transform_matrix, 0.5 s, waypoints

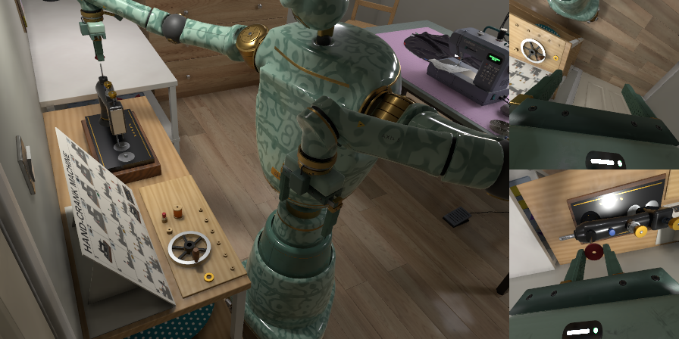R 350 -727 341, 2 2 -100, 21 98 3, 33. L 339 258 381, 0 0 -100, 0 100 0, 110. Base. Camera 802 599 940, -53 -57 -63, -77 64 7
right matrix: -0.978 0.208 0.024 0.350 0.208 0.978 0.022 -0.727 -0.019 0.027 -0.999 0.341; gripper: 0.033
left matrix: -1.000 0.000 0.005 0.339 0.000 1.000 0.000 0.258 -0.005 0.000 -1.000 0.381; gripper: 0.110
base: 0.000 0.000 0.000

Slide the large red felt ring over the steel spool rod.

right matrix: -0.978 0.208 0.021 0.350 0.208 0.978 0.009 -0.733 -0.019 0.013 -1.000 0.328; gripper: 0.024
left matrix: -1.000 0.000 0.005 0.338 0.000 1.000 0.000 0.258 -0.005 0.000 -1.000 0.381
